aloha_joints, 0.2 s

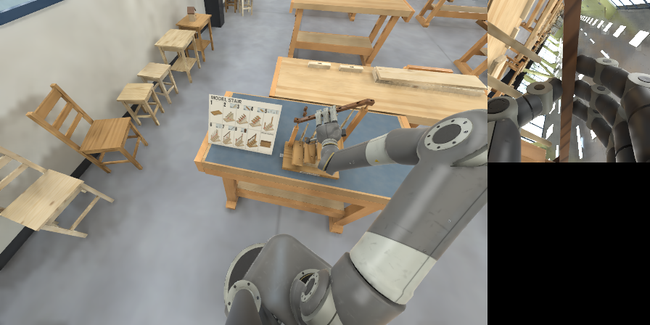R joints 1 45 23 119 12 -82 -22, 739 274 309, 90 45 2, -26 49 83, 8, tips 0 -18 175, 30 14 177, 0 14 178, -30 14 178. Torso joints 871. Base. Camera -5 200 866, 42 33 -84, 62 -78 0
[0.022, 0.779, 0.408, 2.069, 0.215, -1.437, -0.385, 0.05, 0.000, -0.018, 0.175, 0.030, 0.014, 0.177, 0.000, 0.014, 0.178, -0.030, 0.014, 0.178, 0.871, 0.000, 0.000, 0.000]

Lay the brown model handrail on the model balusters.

[0.025, 0.786, 0.399, 2.064, 0.210, -1.444, -0.390, 0.00, 0.000, 0.007, 0.163, 0.030, -0.001, 0.171, 0.000, -0.002, 0.171, -0.030, -0.002, 0.171, 0.871, 0.000, 0.000, 0.000]
